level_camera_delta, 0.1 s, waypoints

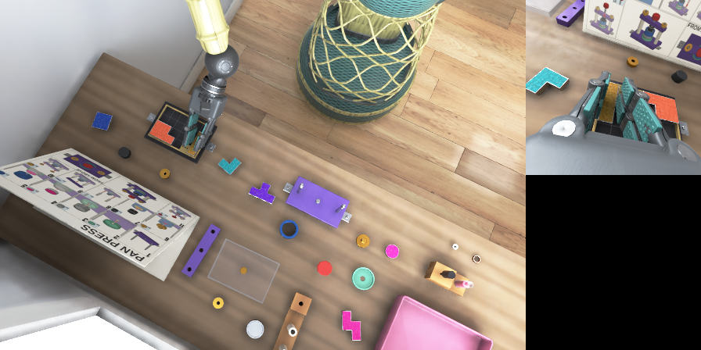R -185 1086 344, -36 60 -71, -89 0 46, 22. Camera 1933, 0 98 22, 100 0 0

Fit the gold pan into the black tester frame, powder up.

R500500498500500501510
